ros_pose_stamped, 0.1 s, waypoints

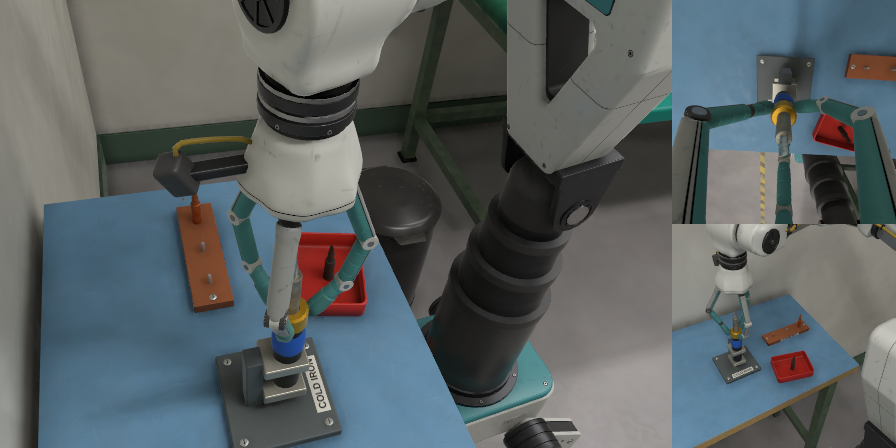R 428 167 144, 0 0 -100, -51 -86 0, 26, tips 0 -20 199, 17 9 199, -16 9 199. Camera 543 452 565, -32 -63 -71, -93 36 10
pose: {position: {x: 0.4282, y: 0.1668, z: 0.1441}, orientation: {x: -0.965, y: 0.263, z: 0.001, w: 0.001}}
gripper: {position: 0.0257}
thumb: {thumb_x: 0.0000, thumb_y: -0.0196, thumb_z: 0.1986}
index: {index_x: 0.0169, index_y: 0.0091, index_z: 0.1987}
middle: {middle_x: -0.0164, middle_y: 0.0094, middle_z: 0.1986}

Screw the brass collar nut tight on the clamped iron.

pose: {position: {x: 0.4279, y: 0.1662, z: 0.1445}, orientation: {x: -0.839, y: 0.545, z: 0.001, w: 0.001}}
gripper: {position: 0.0113}
thumb: {thumb_x: 0.0000, thumb_y: -0.0074, thumb_z: 0.1953}
index: {index_x: 0.0010, index_y: 0.0009, index_z: 0.1936}
middle: {middle_x: -0.0020, middle_y: 0.0002, middle_z: 0.1932}
